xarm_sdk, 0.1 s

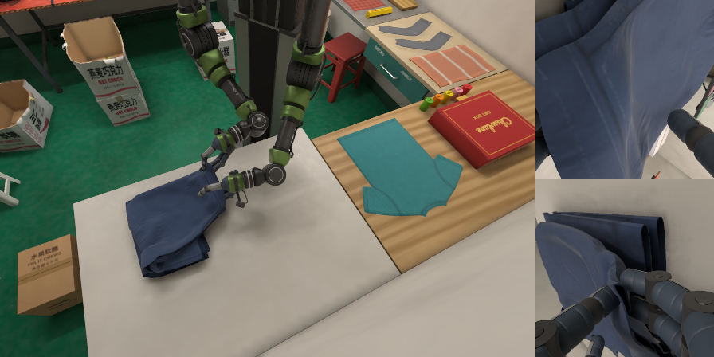R 396 37 91, 69 -29 -67, -54 40 -74, 0, tips 0 -10 146, 12 5 147, -12 6 147. L 475 101 69, 47 -64 -61, 52 -35 78, 64, tips 0 41 145, 12 -41 147, -12 -40 147. Base. Camera 733 429 865, -46 -20 -87, -48 87 5
right.set_servo_cartesian([396.2, 37.0, 91.3, -132.1, 7.0, -119.1])
right.set_gripper_position(0)
right.move_thumb(0.0, -10.3, 146.1)
right.move_index(11.5, 5.5, 146.9)
right.move_middle(-11.5, 6.4, 147.4)
left.set_servo_cartesian([475.1, 101.0, 68.8, 128.0, 10.0, 43.7])
left.set_gripper_position(432)
left.move_thumb(0.0, 40.7, 145.5)
left.move_index(11.5, -40.7, 146.5)
left.move_middle(-11.5, -40.3, 146.6)
base.move(0.0, 0.0, 0.0)

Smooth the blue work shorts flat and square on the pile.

right.set_servo_cartesian([395.6, 37.1, 81.8, -132.2, 6.5, -119.5])
right.move_thumb(0.0, 22.2, 125.2)
right.move_index(11.5, -19.2, 132.2)
right.move_middle(-11.5, -20.7, 132.6)
left.set_servo_cartesian([482.7, 113.0, 75.1, 127.9, 9.0, 44.3])
left.set_gripper_position(403)
left.move_thumb(0.0, 39.7, 145.5)
left.move_index(11.5, -37.9, 146.5)
left.move_middle(-11.5, -37.7, 146.6)
base.move(0.1, -0.1, 0.0)
